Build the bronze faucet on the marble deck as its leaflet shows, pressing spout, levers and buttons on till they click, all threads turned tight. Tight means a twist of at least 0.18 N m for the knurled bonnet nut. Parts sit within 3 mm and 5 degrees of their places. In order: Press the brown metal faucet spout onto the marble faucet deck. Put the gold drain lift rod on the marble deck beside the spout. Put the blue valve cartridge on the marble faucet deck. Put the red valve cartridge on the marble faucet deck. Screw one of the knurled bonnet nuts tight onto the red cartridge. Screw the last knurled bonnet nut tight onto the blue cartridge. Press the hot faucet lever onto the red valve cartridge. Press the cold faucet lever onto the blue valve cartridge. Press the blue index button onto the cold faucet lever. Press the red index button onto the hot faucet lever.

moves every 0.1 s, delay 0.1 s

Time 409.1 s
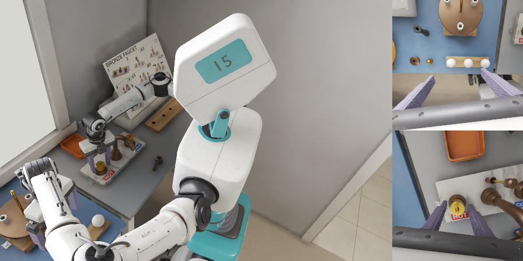C544 R435759447500600500575500566058e490676494 L430716354500600500532500595128e476637296

R500500500
hold
R500500500500500500460
R500500500500500500460
R500500500500500500460
hold
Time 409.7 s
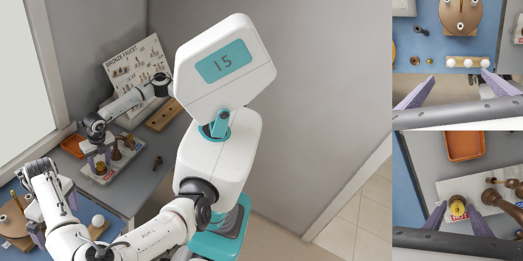C544 R434760446500600500575500566037e490676494 L430716354500600500532500595128e476637296

R500500500500500500463
hold
R501500500500504500500
R500500500500522500500
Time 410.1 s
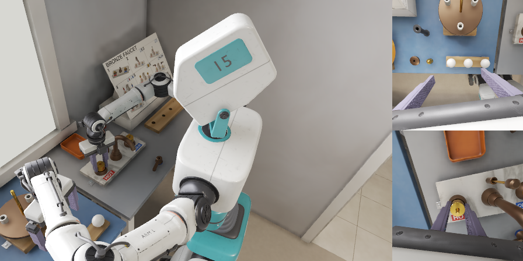C544 R434760446500600500576500565036e490676494 L430716354500600500532500595128e476637296

R500500501500543500500
R500500501500553500500e499496499
R500500501500550500500
R500500501500532500500
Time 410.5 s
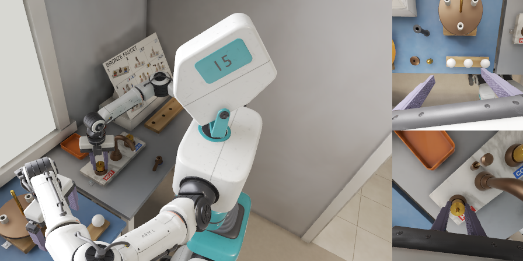C544 R434760446500600500599500512036e490675494 L430716354500600500532500595128e476637296

R500500500500513500500
hold
hold
R500500500500501500517
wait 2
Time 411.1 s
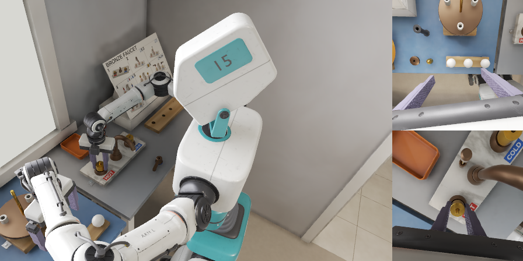C544 R434760447500600500600500493036e490675494 L430716354500600500532500595128e476637296

hold
hold
hold
R500499500
R500492500
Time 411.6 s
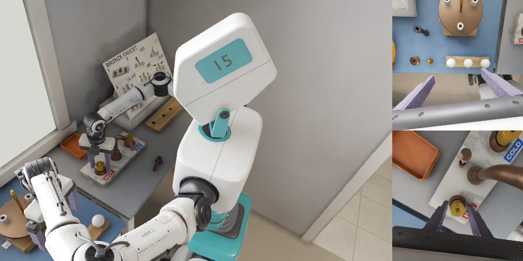C544 R434760447500600500600500493053e490675494 L430716354500600500532500595128e476637296

R500483500
R500472501
R499463505
R497456519503500501500
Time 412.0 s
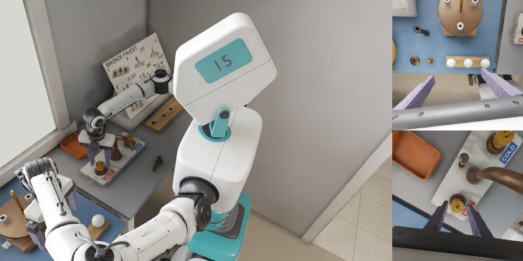C544 R434751447500600500600500493053e491669496 L430716354500600500532500595128e476637296

R494455534506499502500
R492464548508498502500
R490478559509498502500
R489492565510498503500
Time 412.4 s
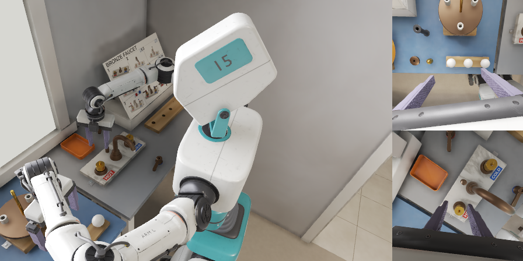C544 R432735460497600508600504494053e494661500 L430716354500600500532500595128e476637296

R488500566511498504500
R488509564511498504500
R489516563511498504500
R490525560510497503500
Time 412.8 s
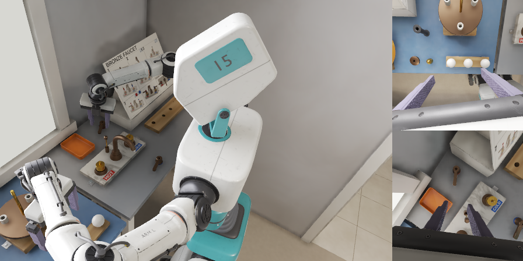C544 R426734488491597522599510498053e499660508 L430716354500600500532500595128e476637296

R490531555509497503500
R491538545507498503500
R493541533506498503500
R497534519504499502500
